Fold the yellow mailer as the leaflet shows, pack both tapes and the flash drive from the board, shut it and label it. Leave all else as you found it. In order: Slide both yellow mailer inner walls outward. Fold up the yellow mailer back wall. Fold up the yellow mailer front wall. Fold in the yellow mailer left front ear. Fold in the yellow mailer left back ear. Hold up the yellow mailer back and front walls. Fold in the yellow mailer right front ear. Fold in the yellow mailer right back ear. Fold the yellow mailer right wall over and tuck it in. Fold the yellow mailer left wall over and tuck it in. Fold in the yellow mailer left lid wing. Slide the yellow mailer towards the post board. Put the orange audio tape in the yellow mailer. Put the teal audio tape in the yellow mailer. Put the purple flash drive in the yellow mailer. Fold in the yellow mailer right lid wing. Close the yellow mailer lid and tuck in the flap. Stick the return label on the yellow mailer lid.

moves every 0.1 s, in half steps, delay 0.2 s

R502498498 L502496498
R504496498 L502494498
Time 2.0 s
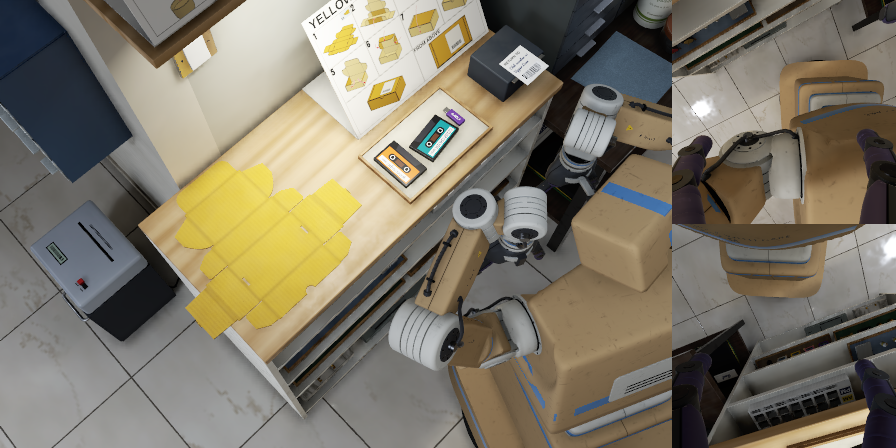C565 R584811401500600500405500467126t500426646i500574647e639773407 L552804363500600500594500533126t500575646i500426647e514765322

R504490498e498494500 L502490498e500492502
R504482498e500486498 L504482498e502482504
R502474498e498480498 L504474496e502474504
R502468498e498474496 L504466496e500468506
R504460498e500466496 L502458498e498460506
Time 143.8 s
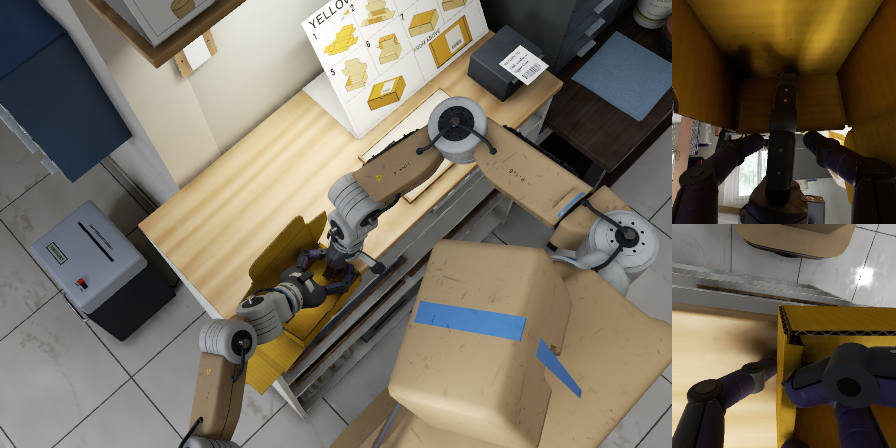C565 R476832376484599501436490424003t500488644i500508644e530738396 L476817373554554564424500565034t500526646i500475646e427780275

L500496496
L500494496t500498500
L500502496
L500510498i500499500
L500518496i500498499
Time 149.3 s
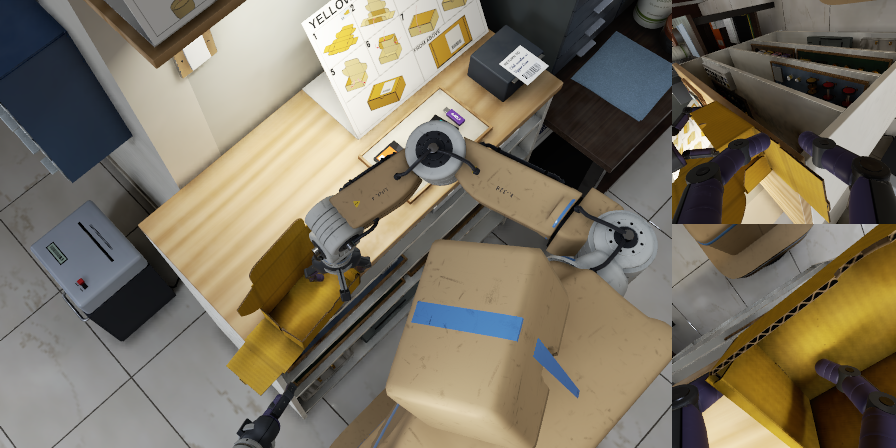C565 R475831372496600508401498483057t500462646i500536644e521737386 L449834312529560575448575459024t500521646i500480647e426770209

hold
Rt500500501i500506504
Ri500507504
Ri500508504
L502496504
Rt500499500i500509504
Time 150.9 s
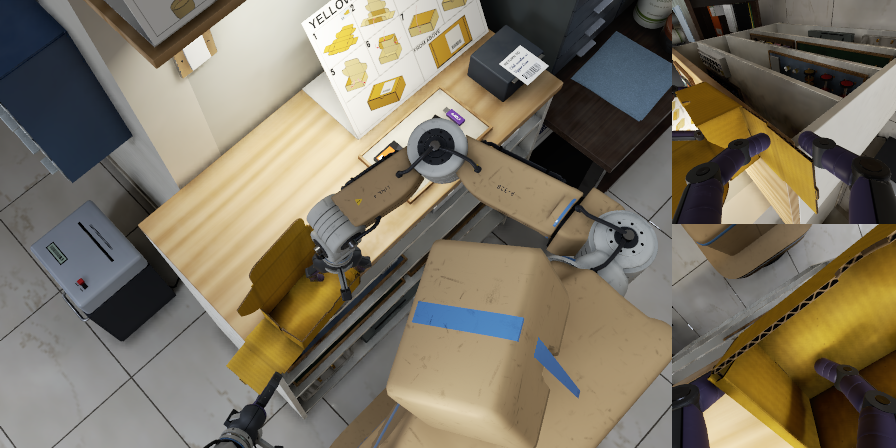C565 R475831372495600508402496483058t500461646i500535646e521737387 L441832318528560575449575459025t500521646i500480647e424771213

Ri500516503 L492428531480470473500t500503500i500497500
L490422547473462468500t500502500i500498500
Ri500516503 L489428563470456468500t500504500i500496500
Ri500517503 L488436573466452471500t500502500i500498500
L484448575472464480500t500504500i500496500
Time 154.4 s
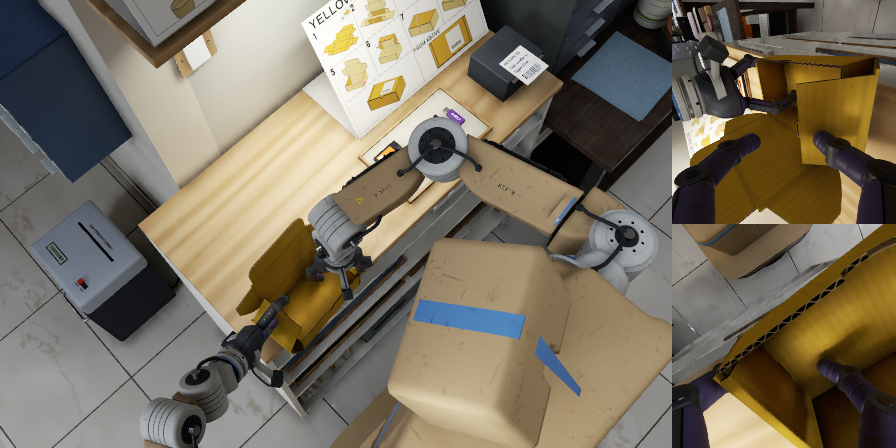C565 R476831372495600508402496483060t500461646i500538646e521737387 L445804340541551576459584466049t500537646i500470647e416773232

Ri500524501 L436556427535498487500t500494500
L463580457533498489500t500494501
L500578496521498492500
L526560528t500498500
L544532551502500498500
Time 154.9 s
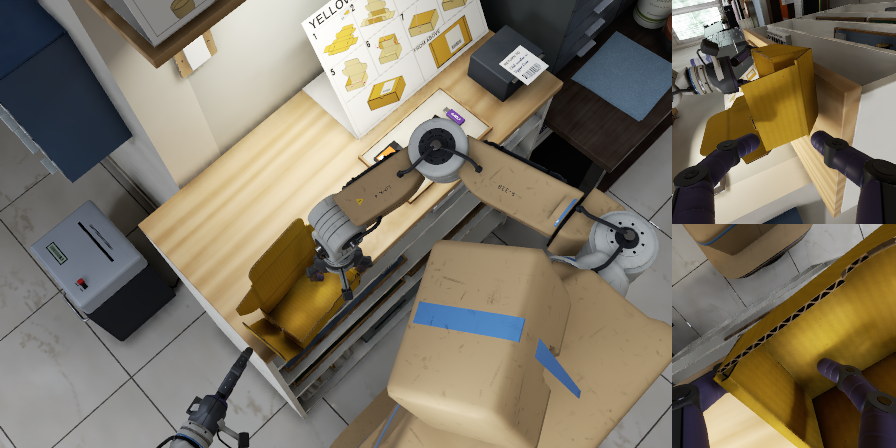C565 R476831372495600508402497483060t500461646i500538646e522737387 L433818325543525587467594490045t500532646i500470647e425775216

L551514558498502498500
L544498549494504498500
L529488534490504497500
L522480530480506500500
L524474530468508506500
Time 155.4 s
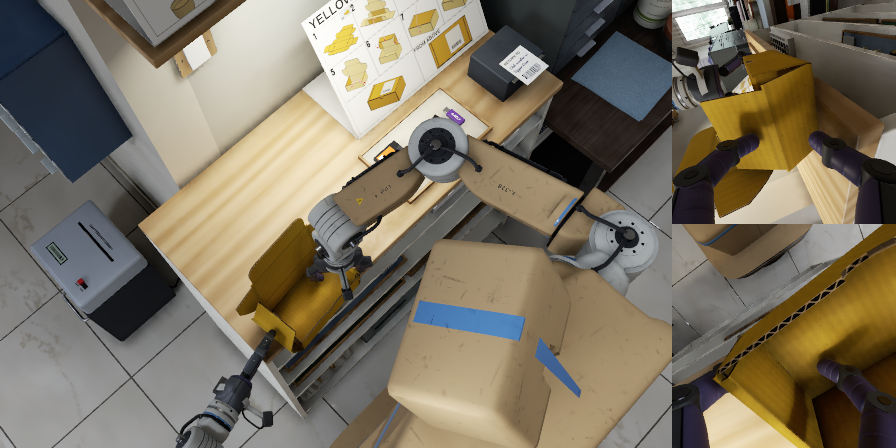C565 R476831372495600508402497483060t500461646i500538646e521737387 L443822337545525585469594488044t500530646i500470647e426783226

L527474532461506513500
L526480530455504519500
L522488524450504526500
L515492517448502530500
L511500511452500532500t500496499i500506499
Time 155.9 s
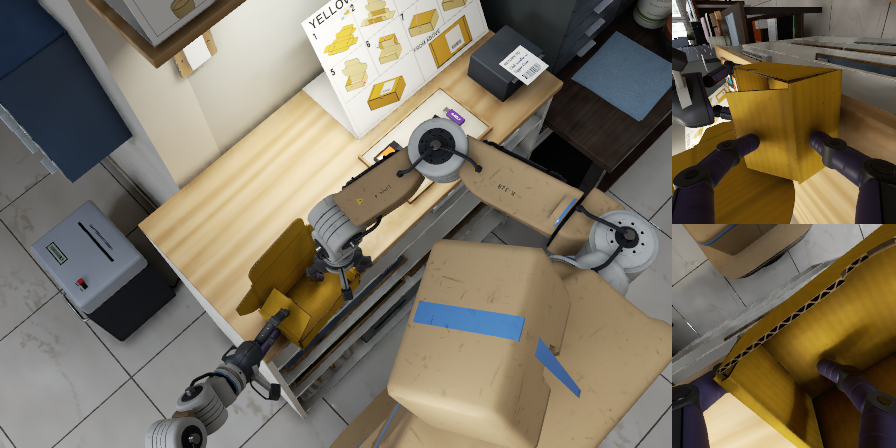C565 R476831372495600508402497483060t500461646i500538646e521737387 L449818344543558569457580459045t500531646i500470647e418778242

L509510509460498529500t500494499i500509498e484454604
L509516507464498529500e489446597
L509520507466498529500t500495500i500507499e498440600
L508522505466498529500t500496500i500506499e508440602
L506526506466498527500t500495500e520446601
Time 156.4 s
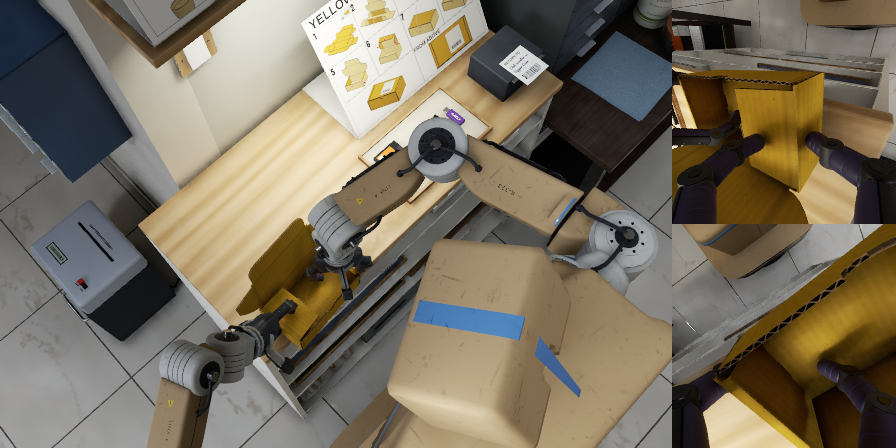C565 R476831372495600508402497483060t500461646i500538646e521737387 L450821345523587544441548435034t500527645i500476645e414765267

L506526504468498525500t500495499i500504499e529452594
L506528504470498524500t500495499i500504500e539456591
L508526503470498524500e547460587
L508522503472498522500t500496499i500504500e555462584
L506514500479498516500t500494499i500505499e540470557
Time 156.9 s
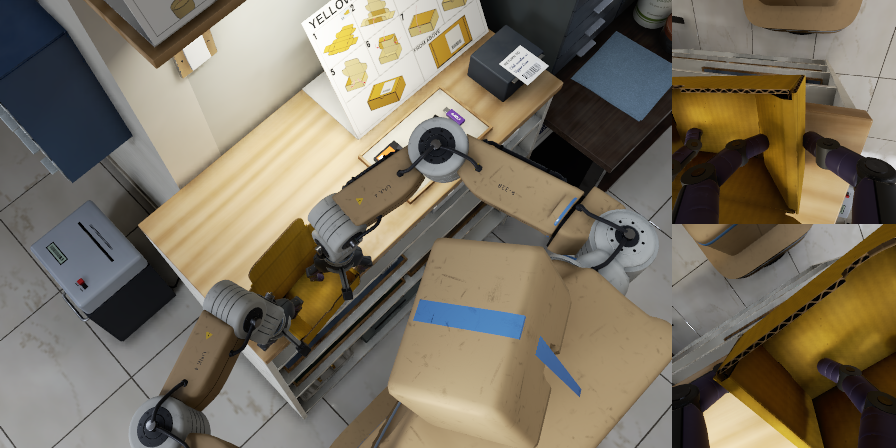C565 R476831372495600508402496483060t500461646i500538646e521737387 L450828346501598518435515425027t500524645i500480645e421753290

L502506498489500509500t500493499i500506499e525480532
L502504496492500505500t500492499i500507499
L502502498494500502500t500492498i500508498e511486513
L502500498498500500500t500491497i500510497e502486506
L502500496502500498500t500490497i500512497e494488496
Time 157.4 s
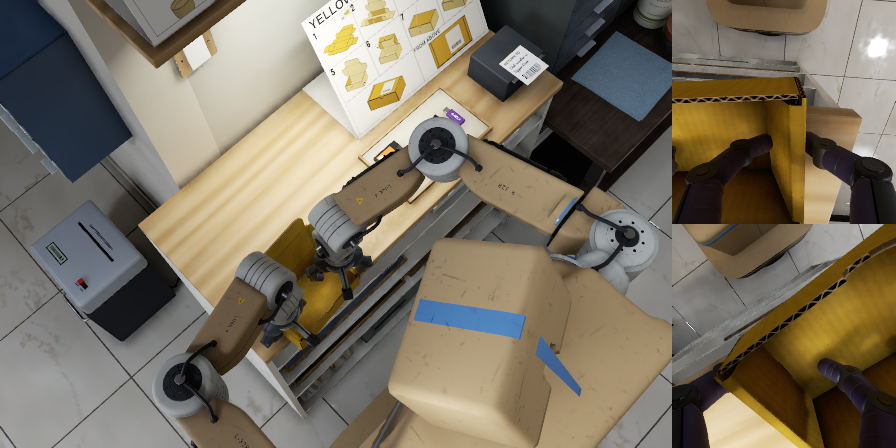C565 R476831372495600508402496483061t500461646i500538646e521737387 L449829345492599507435500424021t500521645i500483645e428747299

Ri500523501 L500500496504500496500t500489496i500513496e489492491
L500498494506500494500t500488496i500514495e483492483
L498496494511500489500t500487496i500516494e470490468
L497492492515500487500i500517494e463488459
Ri500522502 L497490492519502485500t500487495i500519493e456494445
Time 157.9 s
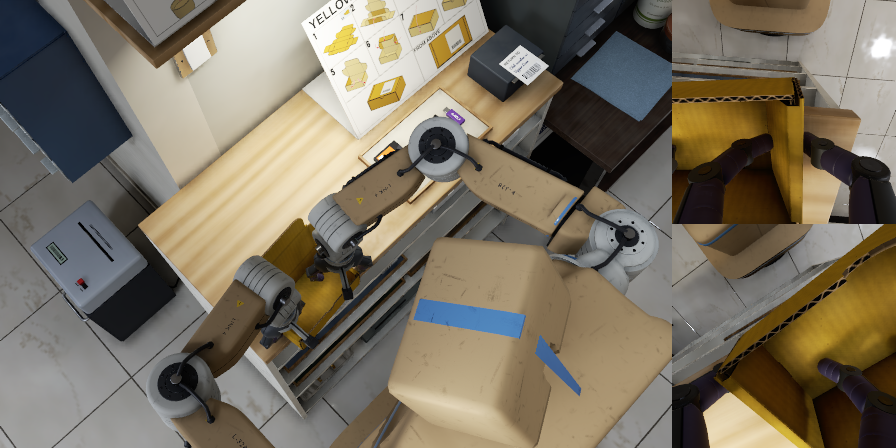C565 R476831372495600508402496483061t500461646i500538646e521737387 L449829345496599512435506424018t500519645i500484645e424744296

L497490492519502483500t500486495i500522491
Rt500501500 L497490492519502483500t500484494i500523490
L498488494519502485500t500483493i500524489
Ri500517501 L498488496517502485500t500481492i500524488
Ri500513501 L500490498513502487500t500480491i500525488
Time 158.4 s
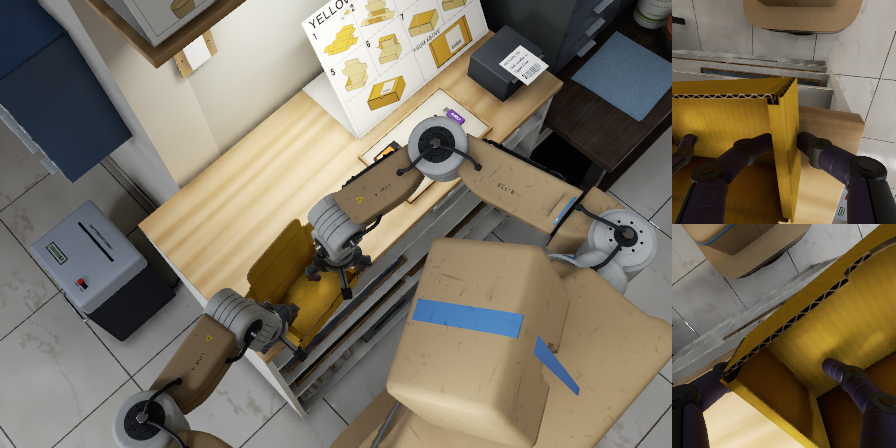C565 R475831373494600508402496483067t500461646i500546647e522737387 L448828344509596527437527427016t500518645i500486646e414746282

Ri500508501 L502490500509500491500t500479491i500526487
Ri500505501 Lt500478490i500527486
Ri500502501
Ri500499501 L504494502t500477489i500525486
Ri500497501
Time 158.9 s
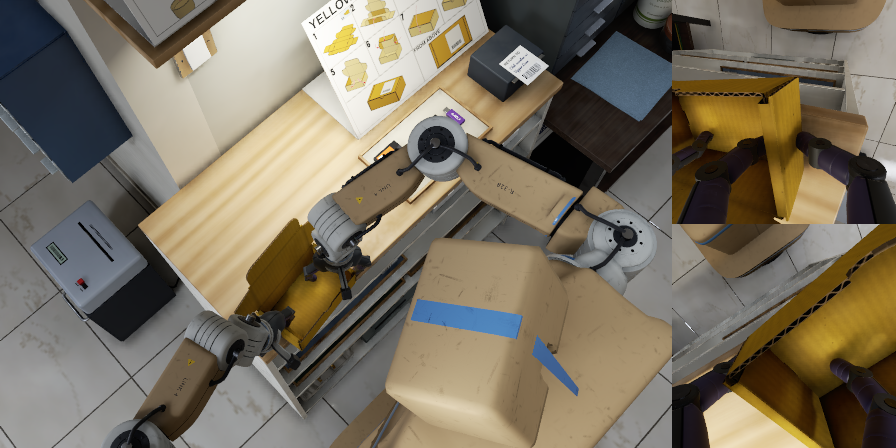C565 R475831373494600508401496483072t500461646i500550647e522737387 L448827343515593534438536430011t500517645i500490645e412747275

Ri500495502 Lt500477489i500521488
Ri500493502 Lt500476489i500519490
Ri500491502
Ri500489502
Ri500487501 Li500520489
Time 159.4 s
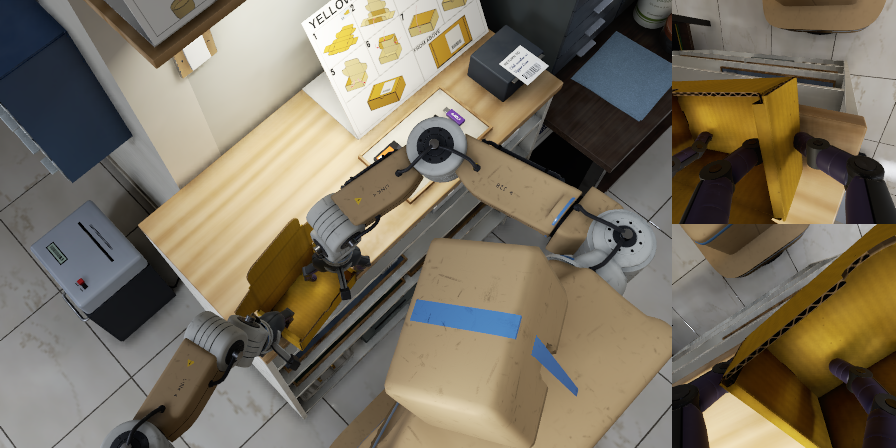C565 R475831373494600508401496484071t500461646i500549647e521737387 L448828343515593533438535430005t500515645i500493644e411748275

Ri500485501
Ri500484501
Ri500483501
Ri500481501
Rt500502499i500480500
Rt500503499i500479500
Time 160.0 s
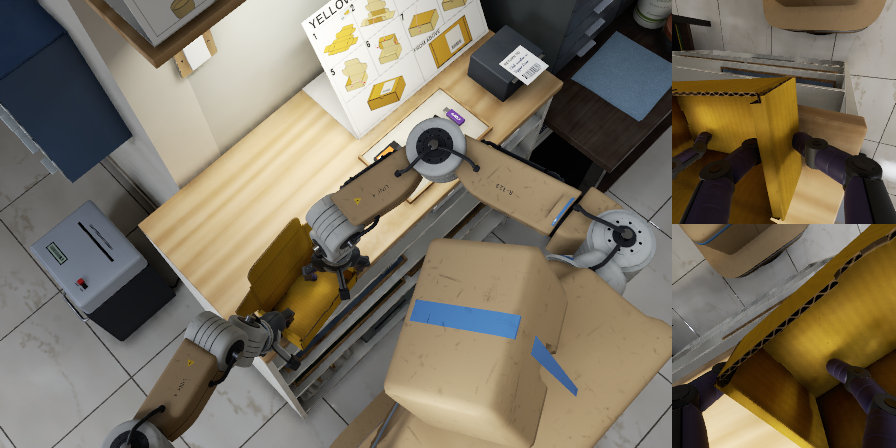C565 R474831373494599508401496484069t500460646i500546646e521737387 L448828343516593533438536430005t500514645i500493644e412748275

Ri500479500
Ri500479500
Rt500500501i500479500 L502498504494498506500t500483492i500517491
R516518499t500499501i500479499 L504508502479494518500t500485493i500514493
Rt500499501i500481499 L504514502468492527500t500488494i500513494
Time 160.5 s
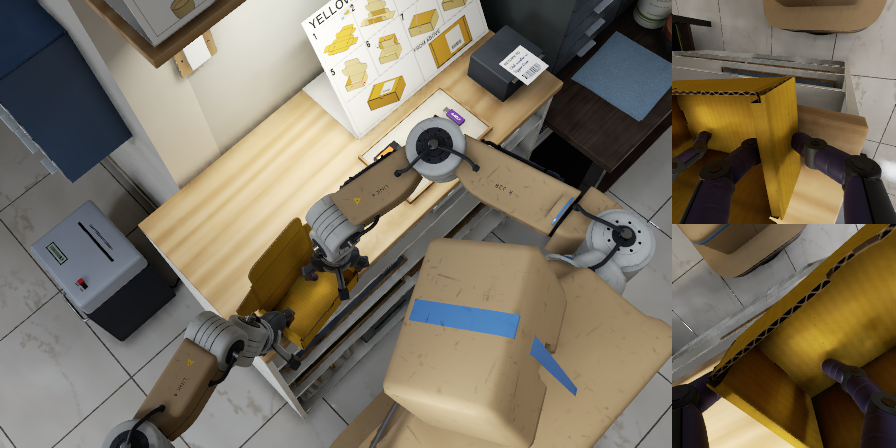C565 R474831373494599508401495484061t500463645i500540646e521737387 L448828343516593533438536430004t500513645i500492645e412747277

Rt500498500 L504520502466492529500t500490495i500511495e564478601
L506524502468496527500t500492497i500511495e571474595
Ri500485500 L506524504470498524500t500495499i500511496e577478586
Rt500498501i500489501 L502518502475498520500i500511496e567486567
Ri500492501 L500514498485498513500i500509497
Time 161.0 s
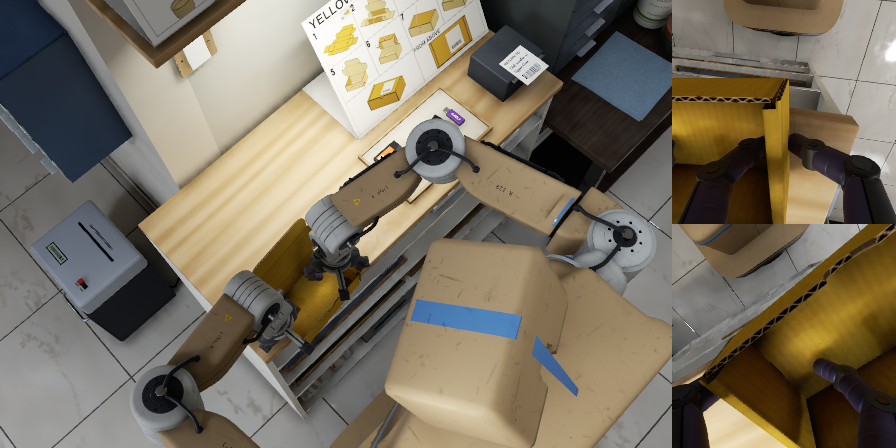C565 R474831372495600508401496484053t500462646i500531645e521737386 L448831344495599510438504422004t500510643i500490645e427741299

Ri500493502 Lt500494498i500509497
Ri500494501
Ri500495501
Ri500496502
Ri500497502 Li500507499
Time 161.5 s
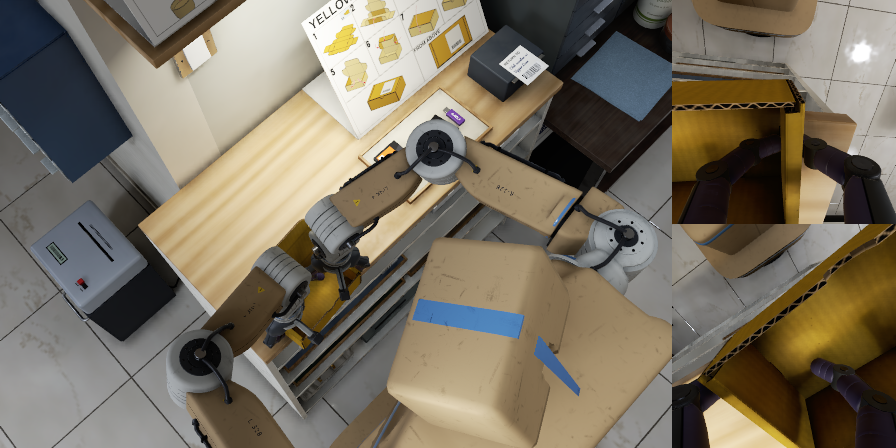C565 R474831372495600508401497484054t500462646i500532646e521737386 L449832344488599501438494421004t500513644i500492643e432739304

Ri500499502 L498506496500502500500t500496499i500504500
Ri500500502 L500498498504504498500t500499500i500501500
Rt500498500i500501503 L502492498506506496500t500502500i500498500e487486491
Ri500502503 L500490498506504496500t500504500i500496500e485478485
Ri500503503 L500486498506502496500t500510500i500490501e485480485
Ri500505503 L500478498t500513500i500483502
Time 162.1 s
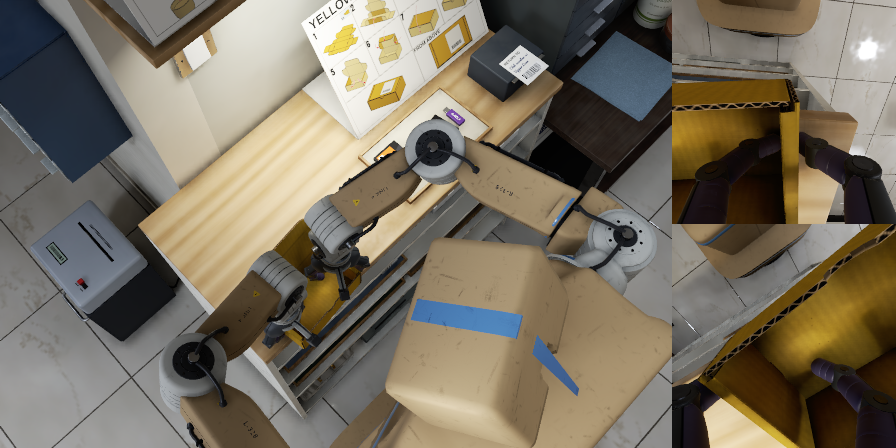C565 R474831372495600508401497483054t500461646i500532646e521737386 L449831344491599505436498423009t500515645i500490643e430737302

Ri500506503 L502466498t500511501
Ri500506503 L502452496i500490502
Ri500507503 L502440498e500448494
Ri500508503 L502436498i500498501e502446494
Ri500509504 L491446493504512498500e484460475
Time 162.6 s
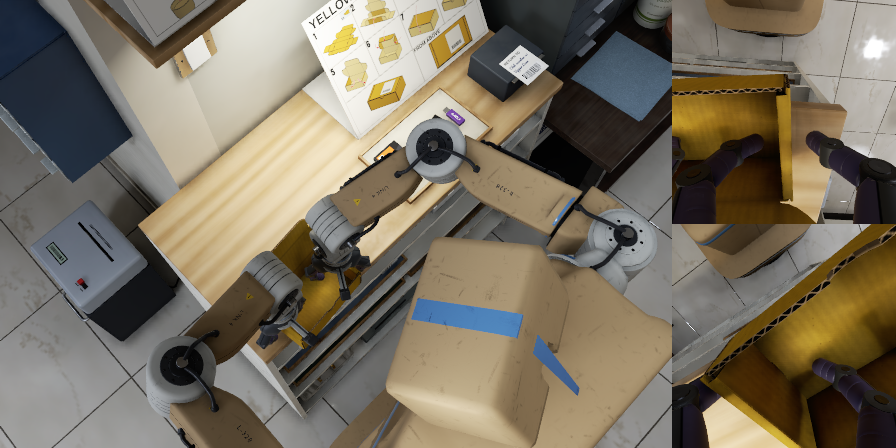C565 R475831372495600508401497483056t500461646i500533646e521737386 L449821344492599507436500423038t500528646i500473646e428729300

Rt500499500i500510504 L471466484513538491500e443484432
Ri500510504 L452484478525560486500
Ri500511503 L444490476531568488500
Rt500501500 L446490476536570493500
Ri500513503 L448490480538568497500
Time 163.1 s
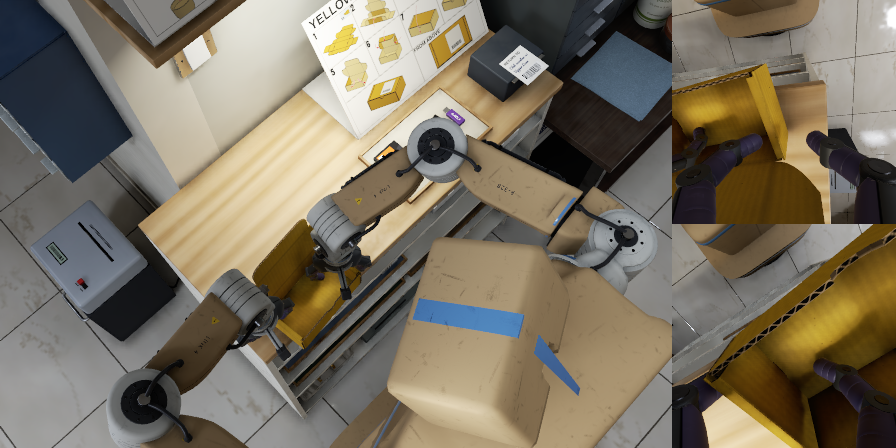C565 R475831373495600508401496483057t500460646i500534646e521737387 L441813341504597523414515452039t500528646i500473646e415725281

L449490488540566499500
Ri500514503 L446494500544564503500
Ri500515503 L445496512547564506500e487530429
Ri500516503 L448498522549560510500e493526454
L454500534553556514500
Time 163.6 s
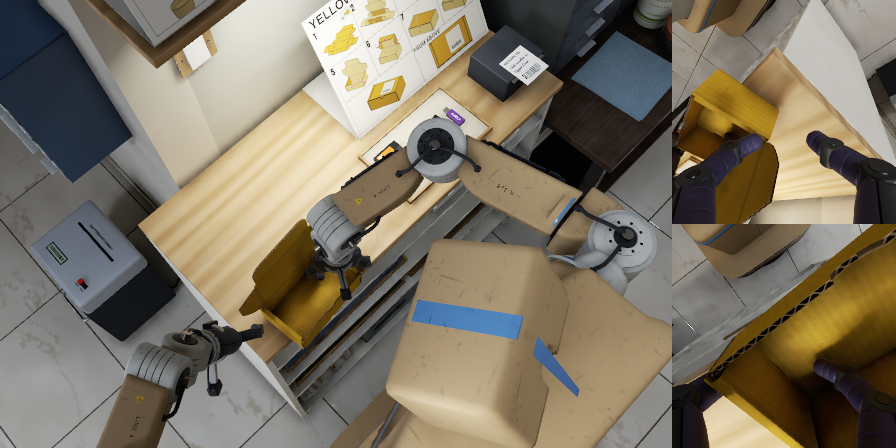C565 R475831373495600508401496483057t500461646i500535646e521737387 L427811340525584548403520514039t500529646i500473646e406732255

Ri500517503 L463502541558554518500
Ri500518503 L479504544551546516500
L505506546539532513500
Ri500519503 L527508544525518508500
Ri500520503 L541510539512506505500
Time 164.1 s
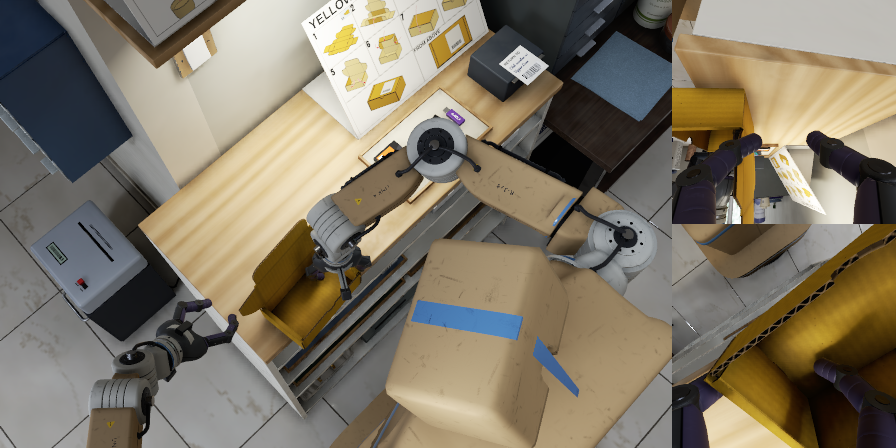C565 R475831373495600508401497483057t500461646i500535646e521737387 L420812350540564566418493557039t500529646i500473646e406741254

L540506521
Ri500521502 L537498487
L533490465500500500500
Ri500522502 L537490461i500498500
Ri500523502 L540492475
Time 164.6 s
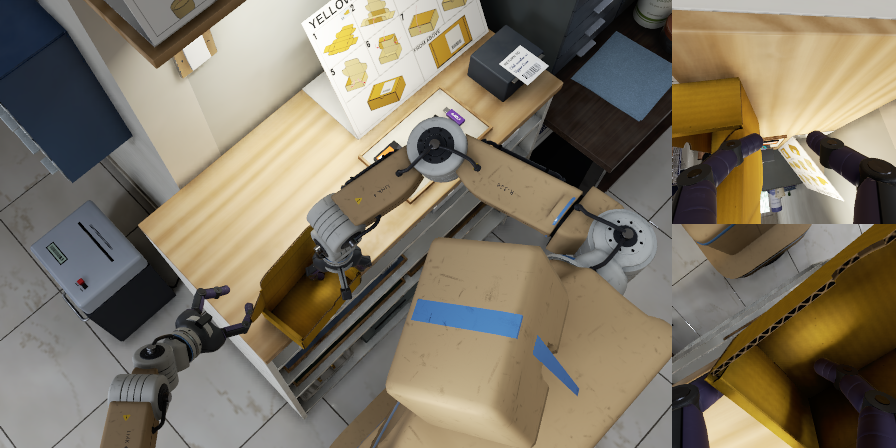C565 R475831373495600508401497483057t500461646i500535646e521737387 L429813352540561568420487559037t500529646i500474646e406743253

L543494489i500496501
Ri500523502 L540494503i500496501
Ri500524502 L537494513i500495501
L536494521t500498500i500500501e502500524
Ri500525502 L534496525t500494499i500507499e502498532
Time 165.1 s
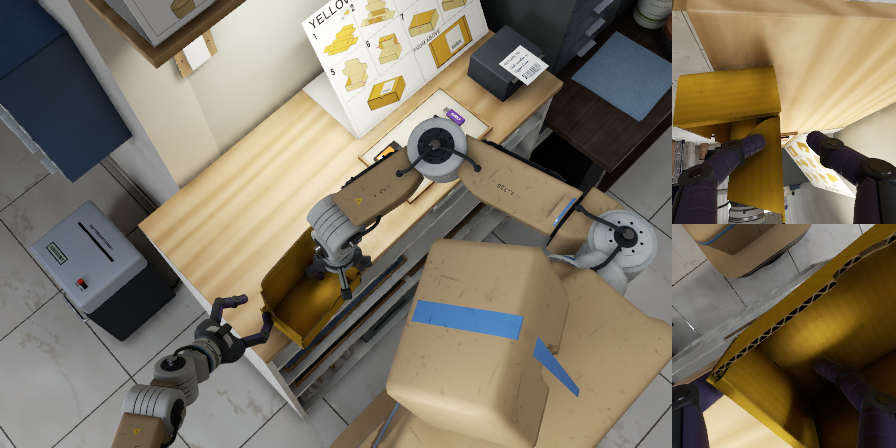C565 R475831373495600508401497483058t500461646i500536646e521737387 L438811349541561568420488559036t500529646i500475646e406743251

L528498528t500489497i500516496
Ri500525501 L518498529t500482494i500526490
Ri500525501 L510498523t500488496i500518493
Ri500525501 L504498520i500511497
Ri500526501 L501500514t500494500i500505500
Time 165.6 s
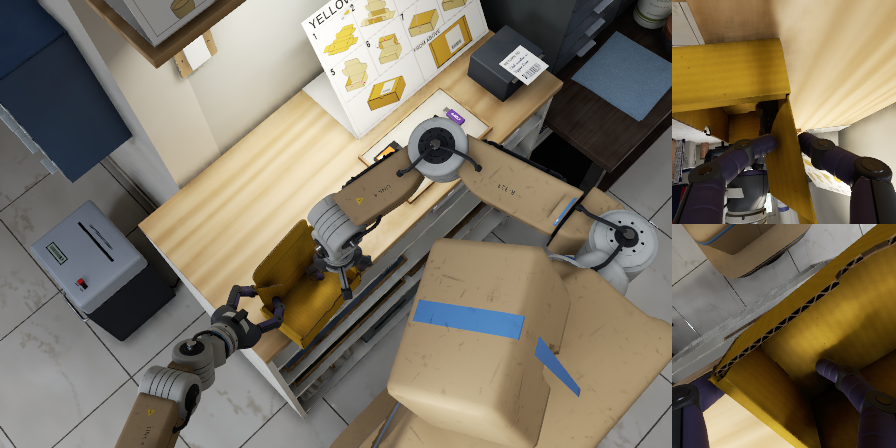C565 R475831373495600508401497483059t500461646i500537646e521737387 L444811356541561568420488559006t500515642i500492641e406743258

Lt500496500i500502501
L502500494t500498500i500501500
L500504476t500501499i500500499
L493504460i500501499
Ri500526500 L484498453496502498500t500501499i500499499
